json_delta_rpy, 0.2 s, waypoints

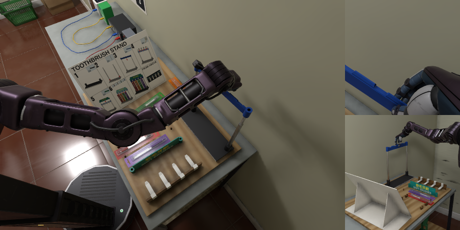R 205 -763 351, 19 8 -98, 52 -85 3, 3, tips 12 31 104, 20 46 105, 5 46 105, -9 36 47, -18 35 43. Base. Camera -221 -584 893, 52 0 -86, -6 -100 -4

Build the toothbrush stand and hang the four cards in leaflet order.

{"arm": {"position": {"x": -0.2, "y": 0.3, "z": -14.7}, "grip": 0.00, "thumb": {"thumb_x": 1.3, "thumb_y": 20.4, "thumb_z": -8.2}, "index": {"index_x": -2.5, "index_y": -10.4, "index_z": -4.2}, "middle": {"middle_x": -1.0, "middle_y": -10.5, "middle_z": -5.7}, "ring": {"ring_x": -0.2, "ring_y": -0.2, "ring_z": 0.1}, "little": {"little_x": 0.4, "little_y": 0.0, "little_z": -0.1}}}
